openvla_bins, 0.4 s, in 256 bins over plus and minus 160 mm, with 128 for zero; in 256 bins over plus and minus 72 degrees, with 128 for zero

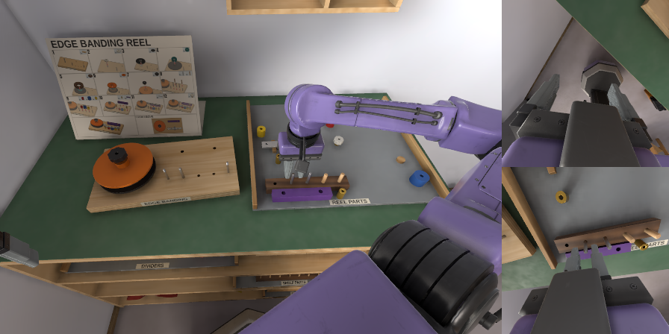R 112 12 619, 0 62 79, 100 -3 2, 24. L -433 182 405, 0 61 79, 85 -41 32, 94. Base. Head -31 52. Camera 1382, 0 -61 -79

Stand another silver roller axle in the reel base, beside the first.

128 132 134 128 128 128 64 128 128 128 128 128 128 255 128 128 128 128 128
